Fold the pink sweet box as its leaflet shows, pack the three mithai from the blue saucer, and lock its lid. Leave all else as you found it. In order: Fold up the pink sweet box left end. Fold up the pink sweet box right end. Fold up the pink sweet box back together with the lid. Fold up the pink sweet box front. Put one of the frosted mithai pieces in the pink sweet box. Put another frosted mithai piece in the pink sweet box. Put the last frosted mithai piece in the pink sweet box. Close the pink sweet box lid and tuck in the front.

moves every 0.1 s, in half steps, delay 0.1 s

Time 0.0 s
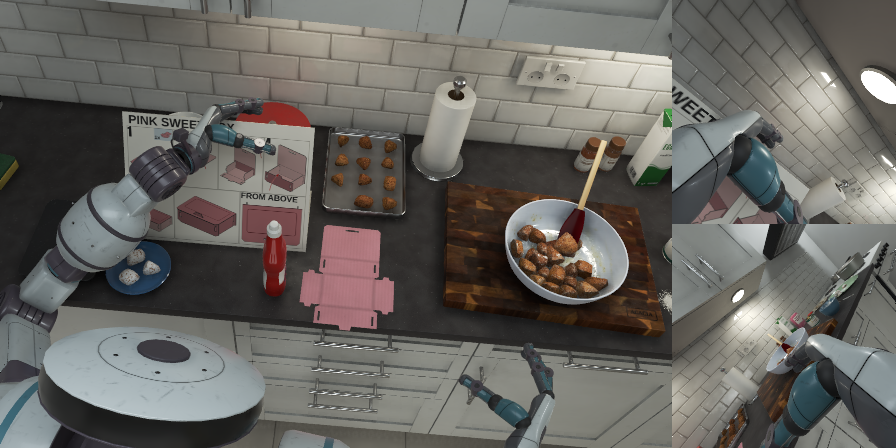C552 R594767373460515591591496541119t521486652i530630654m506630655e554798212 L474730493596517524525495403119t521513652i530370654m506370654e353793408

hold
R500494500 L500494500e514508498
R500482500e494502508 L500480500e538516493
R500468500e489500515 L501462498e553512489
R500454500501500498500e491492516 L501448498503500500500e557498490
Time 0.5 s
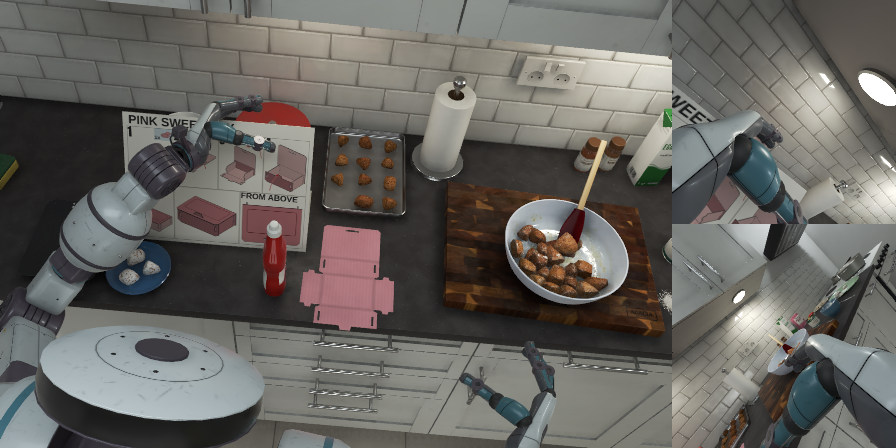C552 R594764373460515591591496541119t521486652i530630654m506630655e554798212 L474727493596517524525495403119t521513652i530370654m506370654e356795408

R500444500e497486518 L500440497e558488492
R500446500e498482516 L498444499e549480494
R501450498502500501500e498480513 L500448500e539474491
R501456498e495480511 L500458500e531472488
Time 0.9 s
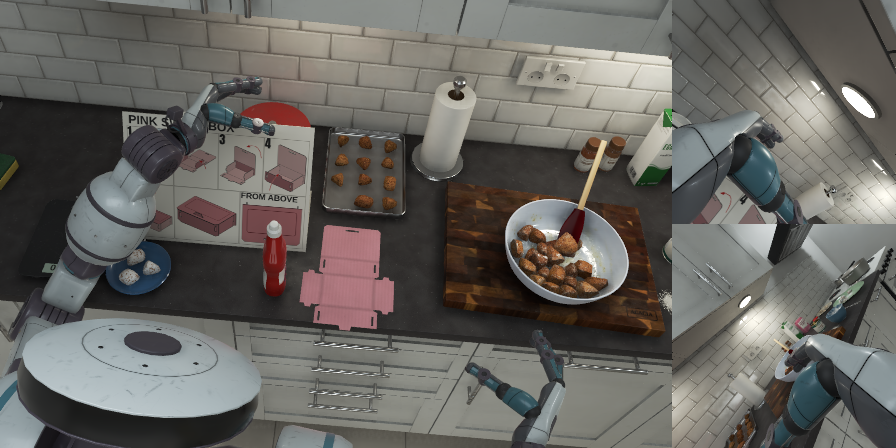C552 R594752373460514591591495541119t521486652i530630654m506630655e553796216 L474714493596517524525496403119t521513652i530370654m506370654e368792406

R500460500e495478511 L500460500e528472486
R500458500e496478512 L500458500e531470485
R500460500e493478512 L500460500e530470482
R500464500e493480512 L503466500e534472478
